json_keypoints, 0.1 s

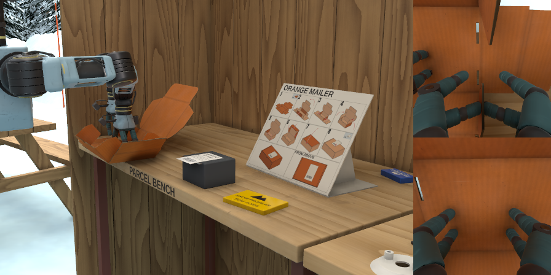R 478 67 876, 0 0 -100, 11 99 0, 81, tips 19 -49 131, 19 49 131, -19 48 131, -19 -49 131. L 520 220 910, 0 0 -100, 10 99 0, 46, tips 18 34 131, 19 -28 131, -19 -7 105, -19 7 105. Base. Camera -294 -1544 1289, 56 80 -20, 82 -58 0
{"right": {"points": [477.1, 66.5, 996.3, 472.2, 16.4, 876.2, 483.0, 116.9, 876.4], "thumb": [18.9, -48.7, 130.8], "index": [18.6, 48.7, 131.0], "middle": [-18.6, 47.9, 131.1], "ring": [-18.6, -48.7, 131.0]}, "left": {"points": [519.2, 219.7, 1029.7, 523.1, 252.5, 909.7, 516.3, 187.0, 909.6], "thumb": [18.4, 33.8, 131.2], "index": [18.6, -28.3, 131.2], "middle": [-18.6, -6.6, 105.2], "ring": [-18.6, 6.6, 105.4]}, "base": [0.0, 0.0, 0.000]}

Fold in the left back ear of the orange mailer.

{"right": {"points": [477.9, 66.5, 985.5, 472.3, 16.2, 865.5, 483.5, 116.7, 865.5], "thumb": [19.2, -47.9, 131.5], "index": [18.6, 49.2, 131.2], "middle": [-18.6, 52.3, 131.1], "ring": [-18.6, -48.5, 131.8]}, "left": {"points": [499.3, 221.4, 1015.4, 502.2, 254.2, 895.4, 496.1, 189.0, 895.3], "thumb": [18.5, 33.3, 130.8], "index": [18.6, -28.2, 131.2], "middle": [-18.6, 3.0, 97.7], "ring": [-18.6, -2.2, 98.8]}}
